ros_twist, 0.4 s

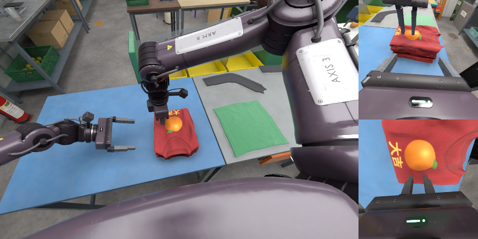R 457 -13 126, 0 2 -100, -100 1 0, 26. L 417 116 119, -1 -91 -41, -100 1 0, 110. Base. Camera 125 -13 607, 54 -12 -83, -22 -98 0

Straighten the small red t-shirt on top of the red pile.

right_twist: {linear: {x: -0.070, y: -0.126, z: 0.018}, angular: {x: 0.00, y: 0.00, z: 0.00}}
right_gripper: {position: 0.026}
left_twist: {linear: {x: 0.000, y: 0.000, z: 0.000}, angular: {x: 0.00, y: 0.00, z: 0.00}}
left_gripper: {position: 0.110}
cmd_vel: {linear: {x: 0.000, y: 0.000}, angular: {z: 0.000}}
